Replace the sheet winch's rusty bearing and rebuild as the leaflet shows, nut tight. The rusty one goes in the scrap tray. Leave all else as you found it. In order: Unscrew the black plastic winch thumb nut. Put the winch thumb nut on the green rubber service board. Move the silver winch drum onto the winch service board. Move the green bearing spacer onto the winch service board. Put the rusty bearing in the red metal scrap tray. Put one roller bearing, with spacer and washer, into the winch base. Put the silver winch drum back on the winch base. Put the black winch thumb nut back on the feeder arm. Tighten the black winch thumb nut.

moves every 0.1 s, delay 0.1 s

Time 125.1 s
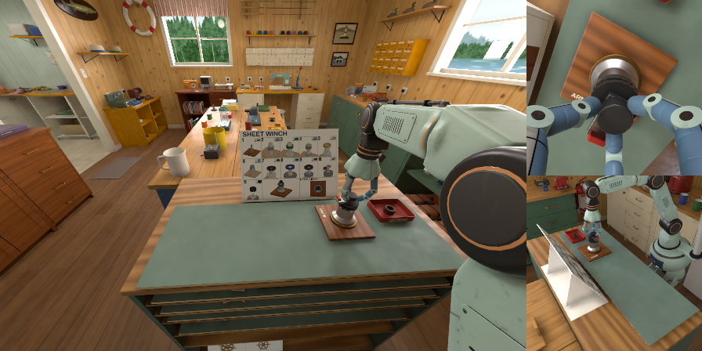C535 R574595362500600500502500400034t500475646i522512646m478512647e559525276 E498534

hold
Rt500499500
Ri501500500m498501500
R500500500500499500500t500499501i502501501m498502500
R500498499500492500500t500498501
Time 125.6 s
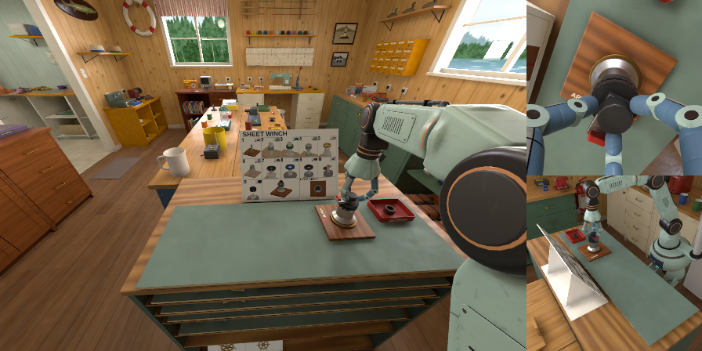C535 R574595362500600500503500400037t500473646i523513646m476513646e559525276 E498534

R500496499500483500500
R500497500500467500500
R500499500499454499500t500499500i501501500
R500500500499449499500
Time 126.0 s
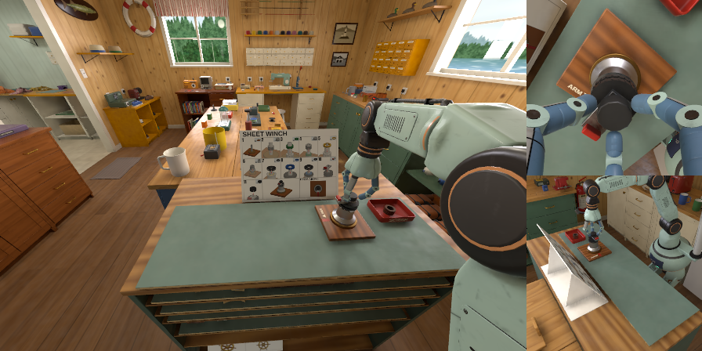C535 R574594361500600500547500412040t500472646i524514646m475514646e559525276 E498534

R500500500500447500500
R500500500500446500500
R500500500500447500500
R500500500500446500500
